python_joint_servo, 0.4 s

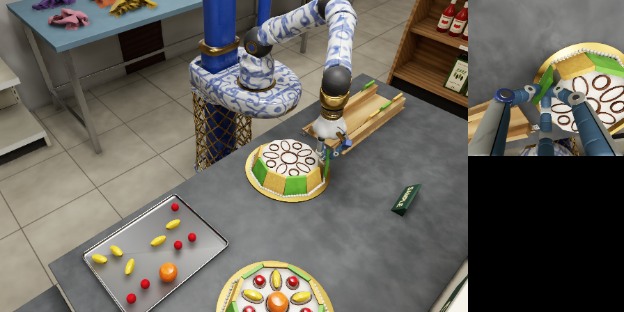R joints -15 50 -65 86 51 74 88, 544 -197 940, 6 5 -100, -81 -58 -7, 5, tips 0 -18 146, 7 3 146, -6 3 147. Torso joints 495. Base. Camera 931 -932 1675, -53 49 -69, 68 74 1
arm.servo_j([-0.260, 0.874, -1.128, 1.505, 0.885, 1.289, 1.531])
arm.gripper.move(0.005)
arm.move_thumb(0.000, -0.018, 0.146)
arm.move_index(0.007, 0.003, 0.146)
arm.move_middle(-0.006, 0.003, 0.147)
torso.move(0.495)
base.move(0.000, 0.000, 0.000)

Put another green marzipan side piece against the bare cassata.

arm.servo_j([-0.253, 0.894, -1.113, 1.533, 0.888, 1.258, 1.513])
arm.gripper.move(0.000)
arm.move_thumb(0.000, -0.013, 0.145)
arm.move_index(0.000, 0.000, 0.143)
arm.move_middle(0.002, -0.001, 0.142)
